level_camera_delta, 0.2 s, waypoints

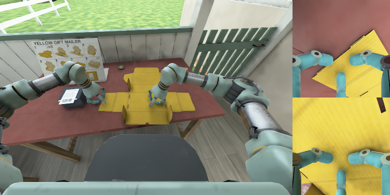R 43 503 396, -31 95 1, 48 16 -86, 31, tips 0 -24 133, 19 12 132, -21 12 133. L -283 500 410, 20 98 7, 16 -11 98, 32, tips 0 24 133, 21 -12 133, -21 -12 132. Base. Head 0 49. Camera 513, 0 75 66, 100 0 0

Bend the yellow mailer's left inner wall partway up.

R498512498499499503505t500499500i509501505m500500500 L508510501500500500500t500500500i500500500m500500500 B500500500 E500499
